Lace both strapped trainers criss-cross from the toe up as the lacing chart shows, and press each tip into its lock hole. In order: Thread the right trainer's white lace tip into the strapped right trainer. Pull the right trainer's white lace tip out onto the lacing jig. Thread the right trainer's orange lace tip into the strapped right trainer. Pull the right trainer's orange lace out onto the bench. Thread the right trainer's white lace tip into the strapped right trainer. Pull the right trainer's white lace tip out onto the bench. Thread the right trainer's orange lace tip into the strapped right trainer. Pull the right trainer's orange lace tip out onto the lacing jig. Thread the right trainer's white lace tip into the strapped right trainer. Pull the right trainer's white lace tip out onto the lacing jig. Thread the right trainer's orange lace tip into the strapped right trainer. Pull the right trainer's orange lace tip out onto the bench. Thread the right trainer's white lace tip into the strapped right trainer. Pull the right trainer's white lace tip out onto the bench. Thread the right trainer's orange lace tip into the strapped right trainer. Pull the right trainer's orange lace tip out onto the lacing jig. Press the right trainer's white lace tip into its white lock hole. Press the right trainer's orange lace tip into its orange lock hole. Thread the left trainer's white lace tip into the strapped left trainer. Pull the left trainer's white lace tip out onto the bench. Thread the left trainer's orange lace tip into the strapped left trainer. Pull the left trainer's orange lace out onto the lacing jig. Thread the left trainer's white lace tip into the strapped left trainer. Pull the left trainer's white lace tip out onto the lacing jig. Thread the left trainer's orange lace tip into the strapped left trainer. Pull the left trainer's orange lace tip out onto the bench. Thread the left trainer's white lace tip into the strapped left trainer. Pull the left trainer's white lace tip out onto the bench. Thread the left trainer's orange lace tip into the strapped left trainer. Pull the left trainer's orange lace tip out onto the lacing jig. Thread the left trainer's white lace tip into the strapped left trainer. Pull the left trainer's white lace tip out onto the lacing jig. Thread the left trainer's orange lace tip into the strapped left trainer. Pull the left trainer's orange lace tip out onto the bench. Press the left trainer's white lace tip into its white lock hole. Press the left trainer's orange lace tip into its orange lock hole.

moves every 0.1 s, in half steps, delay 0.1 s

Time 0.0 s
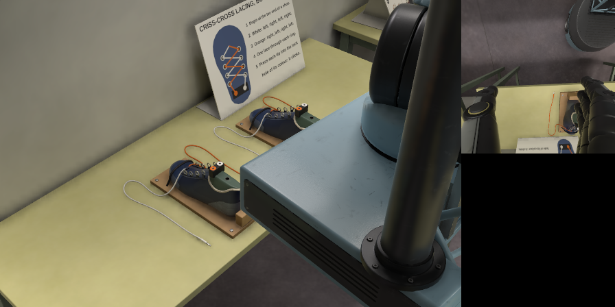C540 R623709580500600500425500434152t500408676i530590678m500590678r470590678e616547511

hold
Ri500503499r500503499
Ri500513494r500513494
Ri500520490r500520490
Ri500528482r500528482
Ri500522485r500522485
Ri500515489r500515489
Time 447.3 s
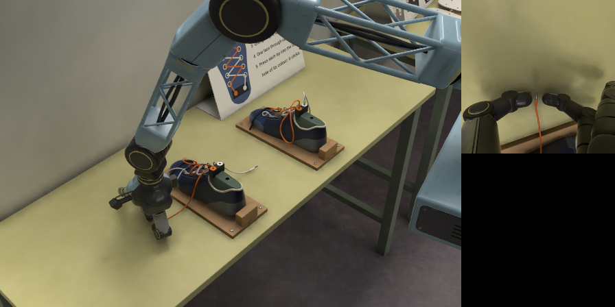C540 R446772510492599513451484586016t500477656i530622659m500517660r470623658e506605473

R502492501t500499503
R505470504t500500503
R510442507498498499500t500502502
R515422514t500504500i500504496r500503497
R521412518497498498500t500504499
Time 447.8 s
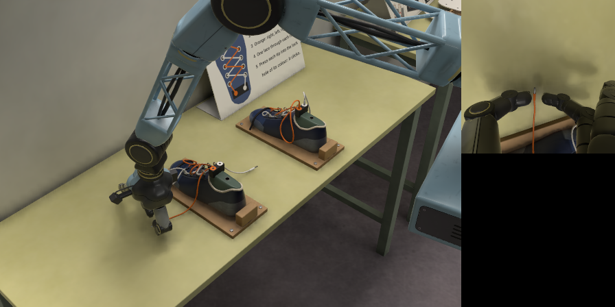C540 R447766510492599513450485585017t500477659i530622659m500517660r470622659e508600473

R524404521497498498500
R529402524497496498500t500502499
R534406528495496496500
R542422534
R552440544495498496500
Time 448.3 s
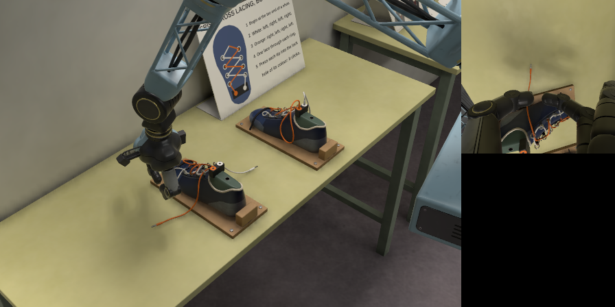C540 R454742516493599511448487584013t500480658i530622659m500517660r470622659e518578479

R564462551495496496500
R573480560495494496500
R581494566
R583498570497496498500
R586500569495496496500
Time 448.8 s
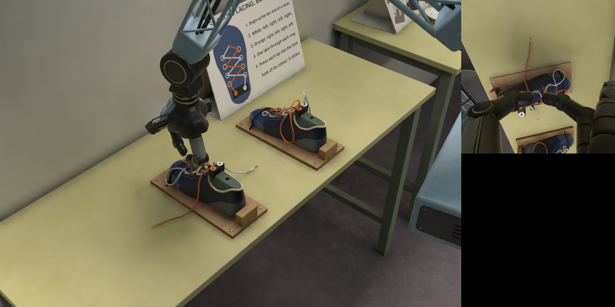C540 R471733530494600507445491583013t500481658i530622659m500517660r470622659e530567492

R586500569495496496500
R582500567497496498500
R584502565497494498500
R579512562
R571530558497496498500
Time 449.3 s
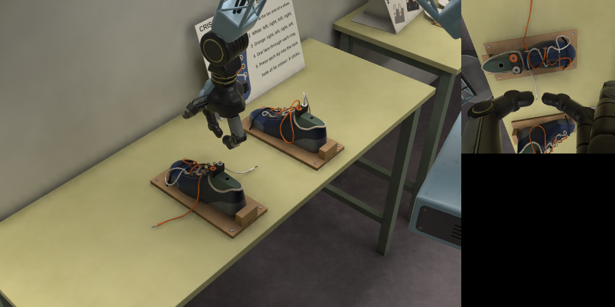C540 R493733547496600504441494580013t500481658i530622659m500517660r470622659e542564509

R560550550498496496500
R548570539498496496500
R539582532
R535590526498498499500
R529588522
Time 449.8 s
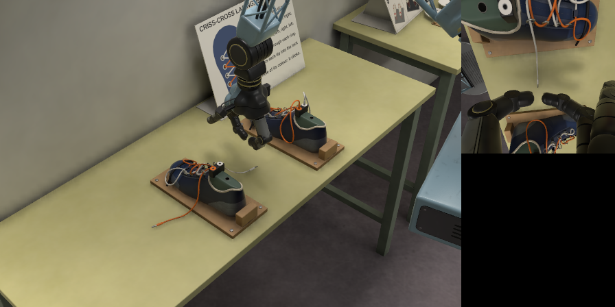C540 R508747559499600502438498578013t500481658i530622659m500517660r470622659e545573525

R524580518500498500500
R516560512
R508530506
hold
hold
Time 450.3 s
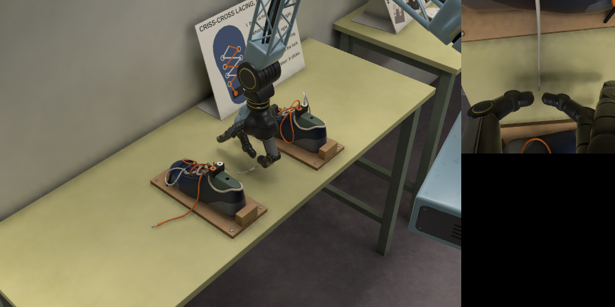C540 R513765563499600501437499578013t500481658i530622659m500517660r470622659e543587534

hold
R486514492500496500500
R474528485500492500500
R473534482500492500500
R483530490500494500500
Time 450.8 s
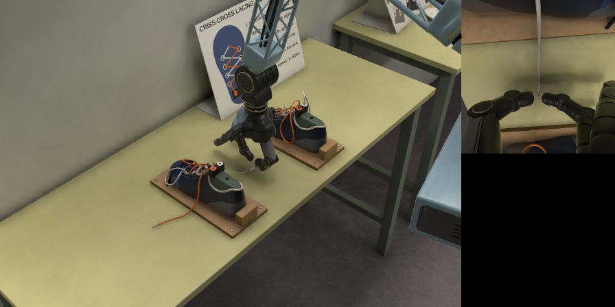C540 R511767562499600501435498576013t500481658i530622659m500517660r470622659e541590534

R494524495
R497520498
R498510499
hold
hold
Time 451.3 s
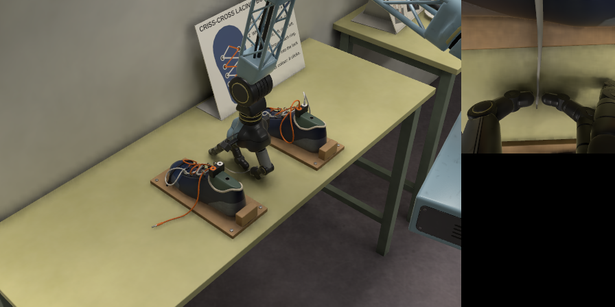C540 R508772560499600501433499574012t500481657i530622659m500516660r470622659e538595534

Rt500502500i500503497m500497500r500502498
Rt500504500m500495500
hold
Rt500504501i500503497m500495501
Rt500503501m500496501
R500504500t500503501m500496501
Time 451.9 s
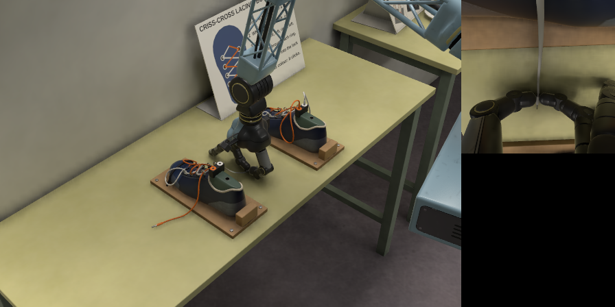C540 R508773560499600501433499574003t500485657i530621660m500511659r470621660e538595534

Rt500503500m500497500
Rt500504500
Rt500501499i500503497m500495498
Rt500501499i500502498r500501499
Rt500502498i500501499m500494497
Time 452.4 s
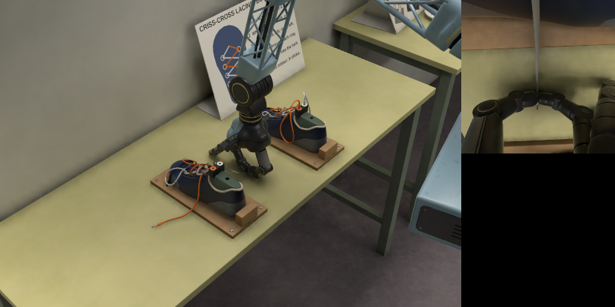C540 R508772560499600501433498574000t500488657i530621661m500509660r470621660e538595534

Ri500501499m500494497r500499500
Rt500503499i500500499m500493497
Rt500504498i500499500m500493496r500499500
R503494500
R507478500t500505497i500501499m500491495r500501500
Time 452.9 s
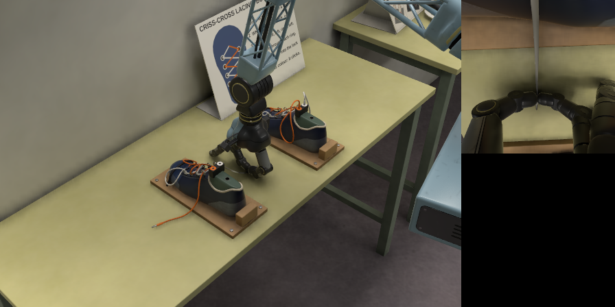C540 R508773560498600501433498574000t500487657i530617663m500507660r470618663e538594533

R515458504500502497500
R521442506500504497500t500506497i500503498m500490494r500503498
R525436506500504497500i500502498m500489494r500499501
R531432508500504497500t500507496i500502499m500489493r500496503
R533430510501504496500t500508496m500488493r500497502
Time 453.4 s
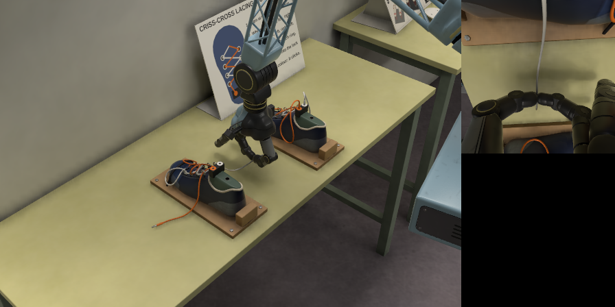C540 R512762561500600502434499575000t500487657i530615665m500507660r470618663e542584531

R534428508503506492500m500487492
R534432505507508488500t500509495i500501499r500498501
R532434507510508483500i500499501m500485491r500496502
R534438505514508478500i500497502m500484490r500495503
R535442506518510473500t500510494r500495503e455474406
